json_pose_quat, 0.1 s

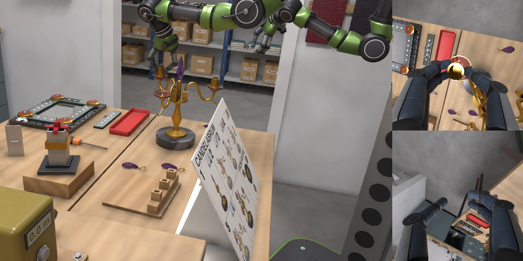R 565 -139 315, 41 2 -91, -80 49 -35, 38, tips 0 -28 146, 12 27 146, -12 27 146. L 686 323 256, 33 -16 -93, -78 -60 -18, 20, tips 0 19 144, 12 -19 146, -12 -18 146. Base. Camera -289 1292 602, 58 -72 -39, -75 -65 9
{"right": {"position": [0.565, -0.139, 0.315], "rotation": [0.183, -0.494, 0.845, -0.097], "gripper": 0.038, "thumb": [0.000, -0.028, 0.146], "index": [0.012, 0.027, 0.146], "middle": [-0.012, 0.027, 0.146]}, "left": {"position": [0.686, 0.323, 0.256], "rotation": [0.006, -0.876, 0.445, -0.187], "gripper": 0.020, "thumb": [0.000, 0.019, 0.144], "index": [0.012, -0.019, 0.146], "middle": [-0.012, -0.018, 0.146]}, "base": [0.000, 0.000, 0.000]}

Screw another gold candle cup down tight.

{"right": {"thumb": [0.000, -0.027, 0.146]}, "left": {"position": [0.687, 0.323, 0.256], "rotation": [0.010, -0.887, 0.422, -0.187], "gripper": 0.006, "thumb": [0.000, 0.016, 0.144], "index": [0.012, -0.016, 0.146], "middle": [-0.012, -0.015, 0.146]}}
